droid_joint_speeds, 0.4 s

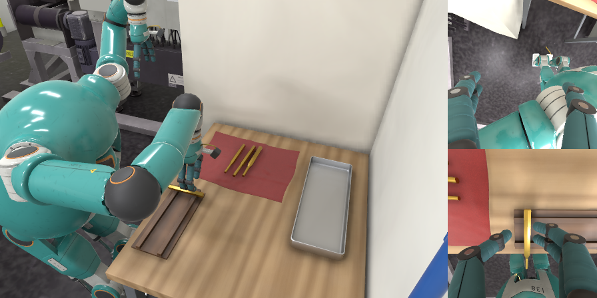R joints 125 54 -76 116 -74 89 9, 411 -52 943, 1 0 -100, -18 -98 0, 33, tips 0 -26 145, 12 25 146, -12 25 147. L joints 115 133 -29 136 -26 115 -37, 170 328 1111, 0 -1 -100, 0 -100 1, 126, tips 0 75 145, 12 -74 147, -12 -74 147. Torso joints 383. Base. Camera 577 -738 1583, -9 79 -60, 99 12 1

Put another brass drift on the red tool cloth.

[-0.01, 0.04, 0.00, 0.03, 0.02, 0.00, 0.06, 0.73, 0.000, 0.000, 0.000, 0.000, 0.000, 0.000, 0.000, 0.000, 0.000, 0.00, 0.00, 0.01, 0.00, 0.00, 0.00, 0.00, 0.00, 0.000, 0.000, 0.000, 0.000, 0.000, 0.000, 0.000, 0.000, 0.000, 0.000, 0.000, 0.000, 0.000]
